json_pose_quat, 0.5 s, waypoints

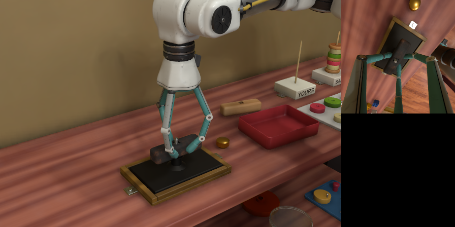R 478 98 68, 0 0 -100, -100 6 0, 34, tips 0 -26 199, 17 13 198, -18 13 198. Camera -106 564 526, 71 -54 -45, -61 -79 0
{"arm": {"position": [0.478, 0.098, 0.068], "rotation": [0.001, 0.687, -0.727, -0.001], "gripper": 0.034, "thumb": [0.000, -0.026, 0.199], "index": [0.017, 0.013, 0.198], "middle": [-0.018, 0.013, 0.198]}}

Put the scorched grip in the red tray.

{"arm": {"position": [0.478, 0.090, 0.118], "gripper": 0.019, "thumb": [0.000, -0.011, 0.195], "index": [0.011, 0.002, 0.195], "middle": [-0.011, 0.001, 0.195]}}
